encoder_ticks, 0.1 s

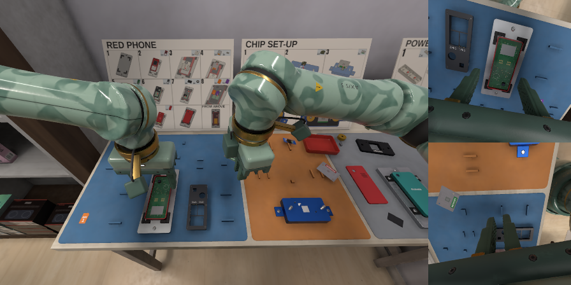R joints 95 25 -78 120 -133 123 130, 391 -60 115, 1 2 -100, -98 -21 -1, 13. L joints 118 38 -108 129 123 -91 116, 376 134 85, -1 1 -100, -1 100 1, 64. Torso joints 266. Base. Head 0 48. Camera 176 0 447, 67 0 -74, 0 -100 0
3134,2336,1156,3413,539,3447,3523,13,3386,2480,821,3520,3451,1009,3372,64,266,0,0,2048,2049,2591

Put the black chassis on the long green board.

3138,2452,1158,3484,567,3440,3450,13,3372,2358,832,3480,3438,1045,3438,64,266,0,0,2048,2050,2591
